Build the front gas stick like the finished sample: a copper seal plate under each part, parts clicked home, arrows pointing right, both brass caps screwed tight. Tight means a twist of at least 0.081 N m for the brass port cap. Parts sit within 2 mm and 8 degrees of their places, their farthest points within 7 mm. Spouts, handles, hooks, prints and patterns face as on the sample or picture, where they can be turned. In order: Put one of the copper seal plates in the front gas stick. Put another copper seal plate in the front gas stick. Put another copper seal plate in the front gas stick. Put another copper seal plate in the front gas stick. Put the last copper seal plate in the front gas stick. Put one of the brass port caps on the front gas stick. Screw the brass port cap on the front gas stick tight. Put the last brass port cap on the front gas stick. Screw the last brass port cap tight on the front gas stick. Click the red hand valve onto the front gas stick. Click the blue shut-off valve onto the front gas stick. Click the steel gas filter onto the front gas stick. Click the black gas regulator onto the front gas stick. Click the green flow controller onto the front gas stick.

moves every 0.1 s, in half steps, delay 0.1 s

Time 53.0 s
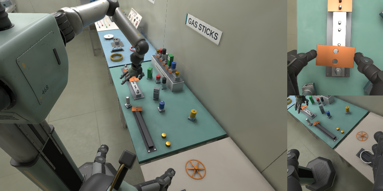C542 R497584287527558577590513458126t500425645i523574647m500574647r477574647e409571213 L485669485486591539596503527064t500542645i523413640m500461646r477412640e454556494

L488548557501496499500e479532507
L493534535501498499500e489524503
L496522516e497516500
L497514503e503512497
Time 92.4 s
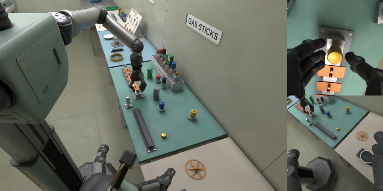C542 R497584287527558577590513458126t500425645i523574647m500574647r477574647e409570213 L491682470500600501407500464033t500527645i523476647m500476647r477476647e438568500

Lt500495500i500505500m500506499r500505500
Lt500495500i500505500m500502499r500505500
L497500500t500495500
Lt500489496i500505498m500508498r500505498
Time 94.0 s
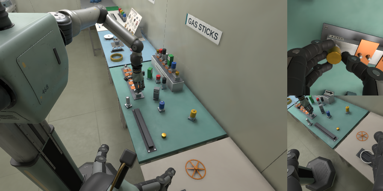C542 R497584287527558577590513458126t500425645i523574647m500574647r477574647e409570213 L492682470500600500473500596021t500519645i523489645m500480647r477489645e438567500

L496500499500614500500
L496500499501612499500
L496500499501612499500
L494498500501614499500
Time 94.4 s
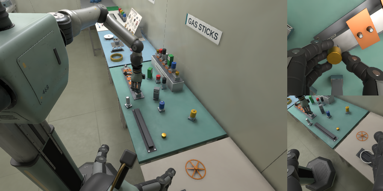C542 R497584287527558577590513458126t500425645i523574647m500574647r477574647e409570213 L492682470500600500545500589021t500519645i523489645m500480647r477489645e439566500

L494498500500614500500
L494500500500614500500
L496500501501614499500e507494499
L496500501501614499500
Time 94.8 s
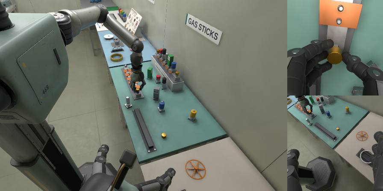C542 R497584287527558577590513458126t500425645i523574647m500574647r477574647e409570213 L492682469500600499597500525021t500520645i523489645m500481647r477488645e439566500

L496500501501614499500
L494500503501612499500
L497500503501614499500
L497500503501606499500t500491497
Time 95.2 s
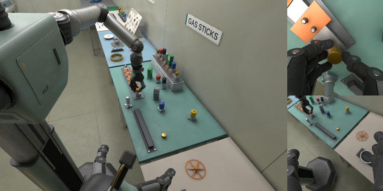C542 R497584287527558577590513458126t500425645i523574647m500574647r477574647e409570213 L491682469500600500583500444021t500520645i523489645m500481647r477488645e440565500

L497498503501590499500e507494499
L497498503500562500500
L497500503500528500500
hold
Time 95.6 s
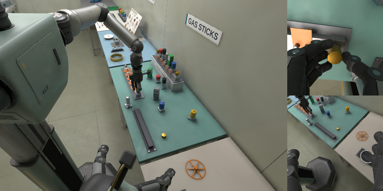C542 R497584287527558577590513458126t500425645i523574647m500574647r477574647e409570213 L491682469500600500530500405021t500520645i523489645m500481647r477488645e440565499

hold
L497498503t500493498m500507498
L497496503t500498499m500502499
Lt500501500m500499500
Li500499500r500499500
Li500498500m500499500r500498500
L499498501500496500500t500500499i500498500m500499500r500498500
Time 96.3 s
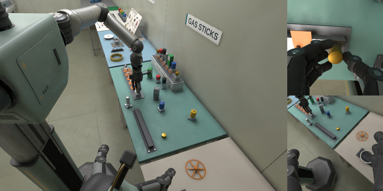C542 R497584287527558577590513458126t500425645i523574647m500574647r477574647e409570213 L491682470500600500529500404025t500522645i523488645m500480647r477488645e440564500

L499498501500470500500t500502499i500496500m500497500r500496500
L497500500500438500500t500506500i500491501m500494500r500491501
L497500500500412500500i500490501m500496499r500490501
L499498499500394500500t500504500i500492501r500492501
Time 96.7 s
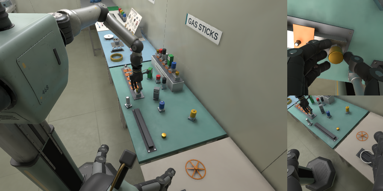C542 R497584287527558577590513458126t500425645i523574647m500574647r477574647e409570213 L491682470500600500550500413030t500525645i523484645m500477647r477484645e440565500

L499498499500388500500t500501500
L499500499499386501500t500499500
L500498500497386500500i500498501r500498501e503496500
L499498501500386500500
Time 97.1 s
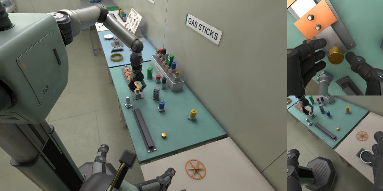C542 R497584287527558577590513458126t500425645i523574647m500574647r477574647e409570213 L491682470500600500599500487035t500527645i523476646m500475646r477476646e439565500

L499498501500388500500
L496500499499384501500
L499498499499386501500
L497500500499386501500
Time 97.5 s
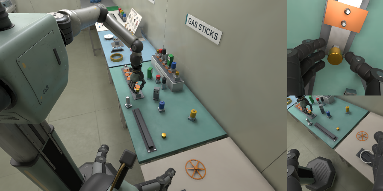C542 R497584287527558577590513458126t500425645i523574647m500574647r477574647e409570213 L491682470500600500576500565034t500527645i523475647m500475646r477475647e439566500

L499500501500384500500
L499498501500386500500
L499498499499388501500
L497500500499386501500e507496499
